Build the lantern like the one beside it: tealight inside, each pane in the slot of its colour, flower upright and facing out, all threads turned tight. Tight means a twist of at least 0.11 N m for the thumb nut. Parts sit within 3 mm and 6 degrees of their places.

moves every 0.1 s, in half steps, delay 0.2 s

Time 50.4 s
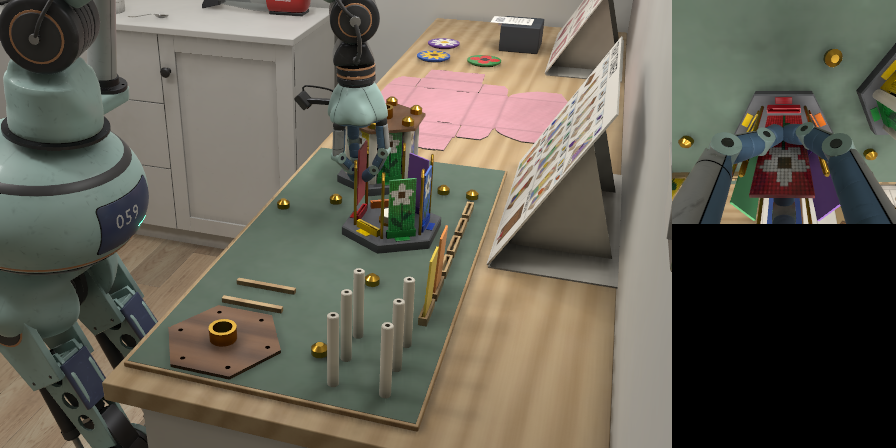C528 R510632548505600498576498565001t500492646i506503646m491505647e452502550

R499524503i490498495
R500524500
R500522500
R500518500
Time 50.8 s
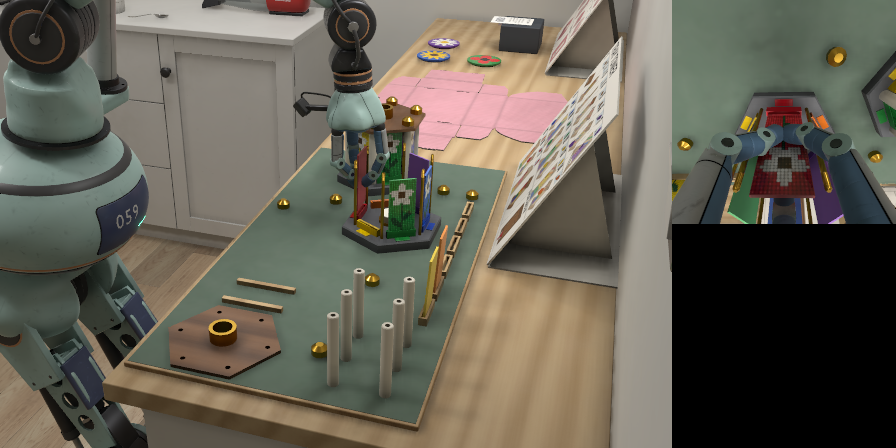C528 R510635548507600496577497563001t500492646i506503646m491505647e453503551

R500510500
hold
hold
hold
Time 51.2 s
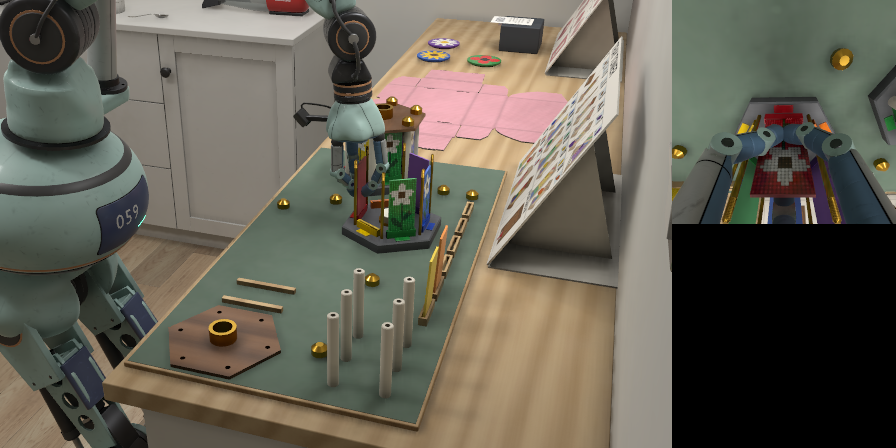C528 R510639548507600496577497563001t500492646i506503646m491505647e456505550

Rt501506497i493498496m510494494
Rt500502499i498499499m503498498
Rt500499500i501501500m499500500
Rt500497500i503502500m497501500
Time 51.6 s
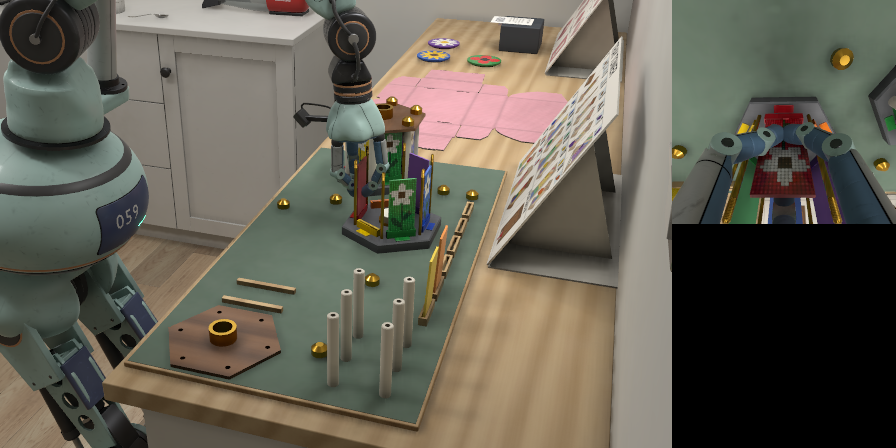C528 R510639548507600496577497563001t500492646i506503646m491505647e456505550

Rt500495500i504502500m497502500
Ri503502500
Ri503502500
Ri502502500
